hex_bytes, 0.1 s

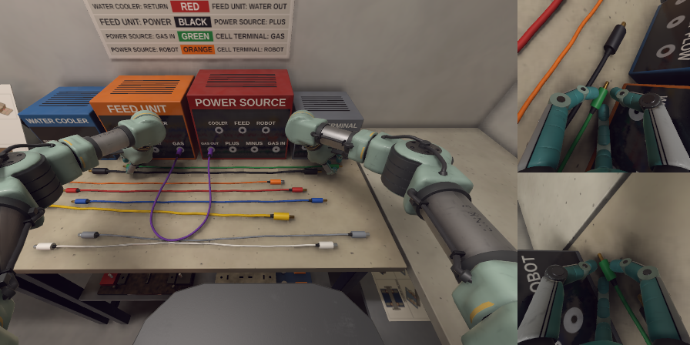R 260 509 553, 61 76 21, -72 65 -25, 23, tips 0 -20 146, 17 9 146, -17 9 146. L -443 508 552, -61 76 23, -71 -65 27, 22, tips 0 19 147, 17 -7 146, -16 -10 146. Base. Head 0 45. Camera 528, 0 71 71, 100 0 0

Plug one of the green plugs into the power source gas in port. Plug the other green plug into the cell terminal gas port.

7FC80A80D800800800EA380084D8007F07EE7FF8407D78018007F6804800800800E5B800800800800800800800800800800800800800800
